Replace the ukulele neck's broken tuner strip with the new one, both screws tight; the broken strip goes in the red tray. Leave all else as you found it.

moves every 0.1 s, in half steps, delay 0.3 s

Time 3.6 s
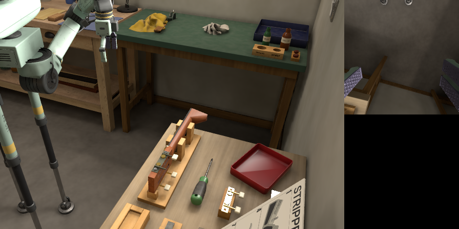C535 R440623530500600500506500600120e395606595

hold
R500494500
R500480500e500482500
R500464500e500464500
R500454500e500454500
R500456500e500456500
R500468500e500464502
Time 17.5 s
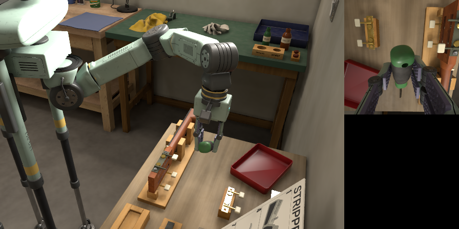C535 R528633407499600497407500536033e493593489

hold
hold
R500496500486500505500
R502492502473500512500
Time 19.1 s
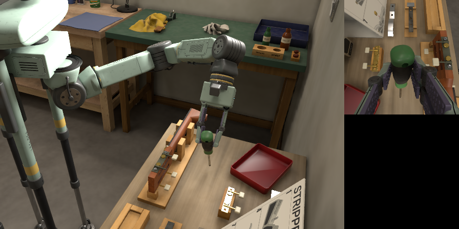C535 R528629408479579443406501535033e494614511

R502502502467500513500
R500504502469500513500
R500510502479500508500
R500514500
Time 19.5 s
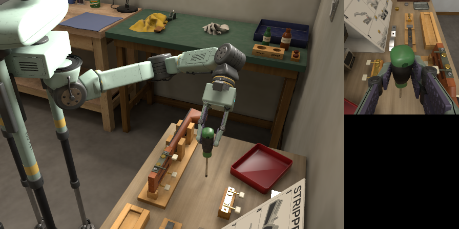C535 R528629409472560425406501535033e493629518

R500510500500502500500
R500504500
hold
hold
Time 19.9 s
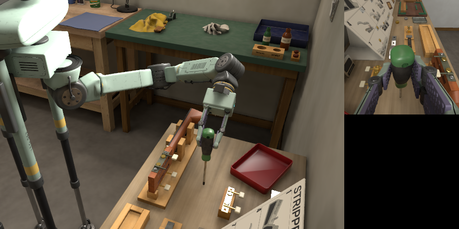C535 R528631409470549418406501535033e492640520

R500504500
R500506500504500500500
R500506498516500495500
R500506498531500489500
R500506498539500485500
R500506498541498486500
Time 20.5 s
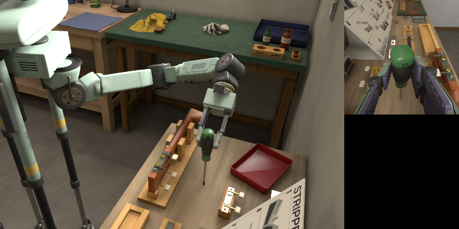C535 R528631409469550419407501536033e492640520

R500506496541498488500
R500506498537500487500
R502506498525500492500
hold
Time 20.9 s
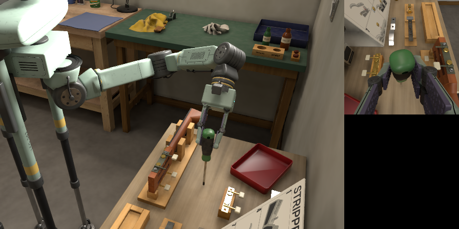C535 R528631409476572435406501535033e494625516

hold
hold
R498508498514500495500
R498508498527500490500
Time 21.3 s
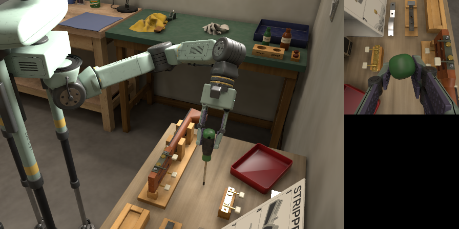C535 R529631408480581445406500535033e494615511

R500508496535500487500
R502508498535500489500e496442455
R500508498533500489500
R500508498533500489500
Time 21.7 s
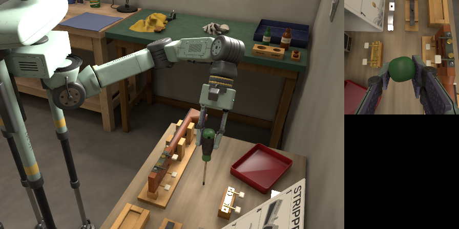C535 R528631408484588455406501535033e494611508

R500508496533500489500
R500510496533500489500
R500512498533500487500
R500512498531500489500
